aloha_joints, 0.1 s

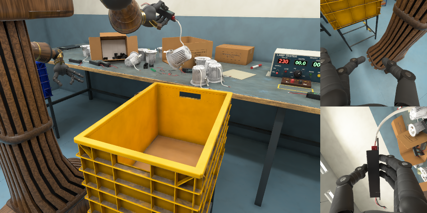R joints -43 58 136 114 55 132, 459 -404 1148, 97 -23 10, 18 37 -91, 20, tips 0 -19 144, 23 19 146, 0 18 146, -23 18 146. L joints -9 14 81 59 -103 -35, 272 179 756, -39 -70 -59, -86 50 -3, 40, tips 0 30 145, 23 -102 130, 0 -28 147, -23 -99 132. Torso joints 862. Camera -514 -956 1172, 78 47 -42, 51 -86 0
[-0.155, 0.244, 1.413, 1.037, -1.794, -0.618, 0.31, 0.000, 0.030, 0.145, 0.023, -0.102, 0.130, 0.000, -0.028, 0.147, -0.023, -0.099, 0.132, -0.755, 1.011, 2.381, 1.984, 0.954, 2.299, 0.16, 0.000, -0.019, 0.144, 0.023, 0.019, 0.146, 0.000, 0.018, 0.146, -0.023, 0.018, 0.146, 0.862]

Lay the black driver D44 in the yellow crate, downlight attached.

[-0.155, 0.245, 1.413, 1.037, -1.793, -0.618, 0.32, 0.000, 0.030, 0.145, 0.023, -0.103, 0.129, 0.000, -0.028, 0.147, -0.023, -0.103, 0.129, -0.764, 0.991, 2.375, 2.002, 1.184, 2.262, 0.04, 0.000, 0.009, 0.130, 0.023, 0.000, 0.139, 0.000, 0.000, 0.140, -0.023, 0.000, 0.139, 0.862]
